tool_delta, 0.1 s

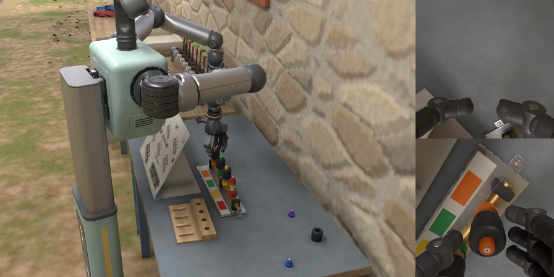R 26 890 1652, 1 100 -2, 56 1 83, 45, tips 0 -31 145, 23 28 147, 0 31 147, -23 28 147. L 37 808 1943, 1 100 0, 91 -1 -41, 20, tips 0 20 129, 23 -102 129, 0 -18 130, -23 -102 129. Base. Camera 1006, 0 45 89, 100 0 0

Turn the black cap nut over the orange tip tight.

R499501500500500481499t500500500i500502500m500499499r500501500 L500500500500500500501t500500500i500500500m500500500r500500500 B500500500
